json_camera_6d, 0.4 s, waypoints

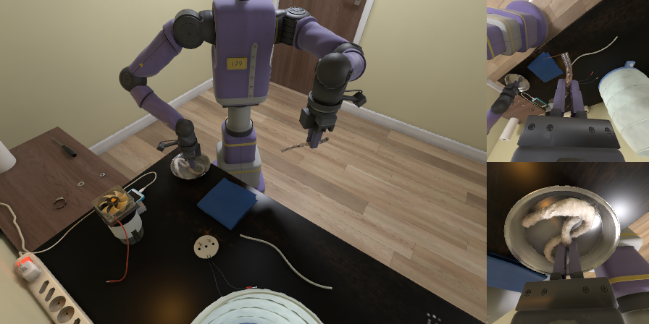R -197 6 986, -1 66 75, -17 -74 65, 5. L 167 -51 617, -3 70 72, 24 70 -67, 8. Camera 758, 3 -70 -72
{"right": {"position": [-0.197, 0.006, 0.986], "rotation": [-0.985, 0.127, -0.121, -0.175, -0.737, 0.653], "gripper": 0.005}, "left": {"position": [0.167, -0.051, 0.617], "rotation": [0.970, -0.151, 0.188, 0.239, 0.702, -0.671], "gripper": 0.008}}

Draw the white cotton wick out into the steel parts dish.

{"right": {"position": [-0.194, 0.007, 0.986], "rotation": [-0.983, 0.077, -0.169, -0.171, -0.734, 0.658], "gripper": 0.000}, "left": {"position": [0.167, -0.051, 0.617], "rotation": [0.970, -0.151, 0.188, 0.239, 0.702, -0.671], "gripper": 0.000}}
